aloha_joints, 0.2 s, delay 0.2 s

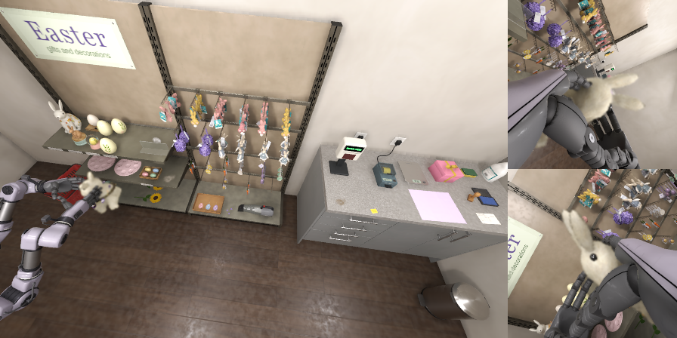R joints 37 -12 103 25 -64 74, 687 -67 300, 37 93 -1, 91 -37 -20, 96, tips 14 -5 125, 30 143 97, 5 154 102, -20 145 98, -44 122 86. L joints 48 -11 81 57 -69 58, 688 -36 297, -12 -99 9, -96 14 23, 96, tips 15 13 123, 28 -120 114, 5 -133 116, -15 -94 121, -42 -114 94. Torso joints 474. Base. Camera 663 -1040 1194, 55 25 -80, 48 -88 5
[0.832, -0.184, 1.407, 1.001, -1.197, 1.015, 1.00, 0.015, 0.013, 0.123, 0.028, -0.120, 0.114, 0.005, -0.133, 0.116, -0.015, -0.094, 0.121, -0.042, -0.114, 0.094, 0.640, -0.209, 1.793, 0.441, -1.119, 1.286, 1.00, 0.014, -0.005, 0.125, 0.030, 0.143, 0.097, 0.005, 0.154, 0.102, -0.020, 0.145, 0.098, -0.044, 0.122, 0.086, 0.474, 0.000, 0.000, 0.000]

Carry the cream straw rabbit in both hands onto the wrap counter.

[0.837, -0.181, 1.399, 1.017, -1.198, 1.005, 1.00, 0.015, 0.012, 0.123, 0.027, -0.119, 0.115, 0.005, -0.126, 0.122, -0.015, -0.093, 0.122, -0.043, -0.115, 0.093, 0.642, -0.209, 1.788, 0.453, -1.120, 1.283, 1.00, 0.014, -0.003, 0.125, 0.031, 0.143, 0.098, 0.005, 0.154, 0.102, -0.020, 0.144, 0.097, -0.044, 0.122, 0.086, 0.474, 0.001, 0.006, -0.010]
